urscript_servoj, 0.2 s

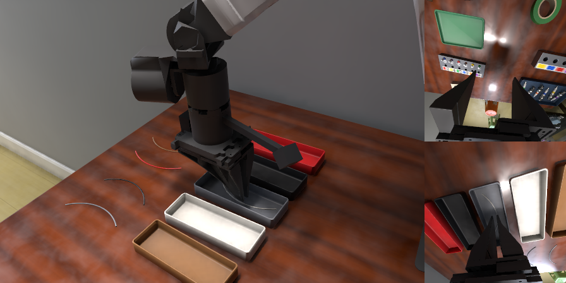R joints 16 17 107 57 90 24, 332 -204 23, -2 -1 -100, 13 99 -2, 8. L joints 1 22 73 82 89 -5, 396 296 141, 5 -2 -100, 10 100 -1, 75. Camera 122 161 415, 47 -67 -58, -85 -52 -8
servoj([0.2840, 0.3053, 1.8735, 0.9897, 1.5784, 0.4106]) # right
rq_move(229) # right
servoj([0.0146, 0.3833, 1.2798, 1.4322, 1.5538, -0.0820]) # left
rq_move(0) # left

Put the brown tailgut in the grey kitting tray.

servoj([0.2756, 0.2959, 1.7729, 1.0959, 1.5786, 0.3755]) # right
rq_move(208) # right
